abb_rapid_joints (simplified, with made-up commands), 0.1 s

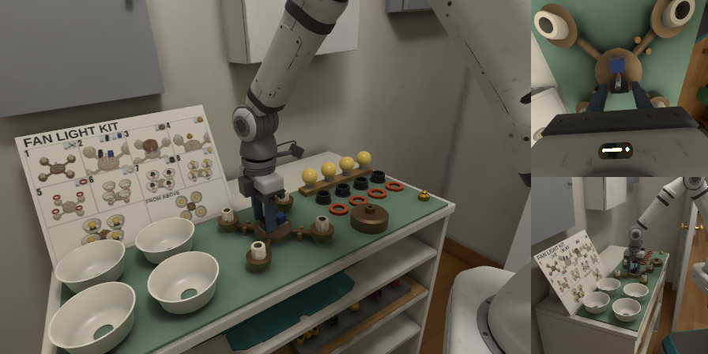R joints 11 29 114 0 37 -71, 533 -89 56, 0 0 -100, -87 49 0, 46. Torso joints 491. Base. Camera 216 378 429, 49 -76 -43, -85 -52 -7
MoveAbsJ [10.5,29.2,113.8,-0.5,37.0,-70.7], v10, fine, tool0;
g_MoveTo 45.8;
Set_torso [491.2];
Set_base [0.0,0.0,0.0];

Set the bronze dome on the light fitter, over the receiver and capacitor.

MoveAbsJ [11.3,25.1,113.9,-0.4,40.9,-71.6], v200, fine, tool0;
g_MoveTo 41.8;
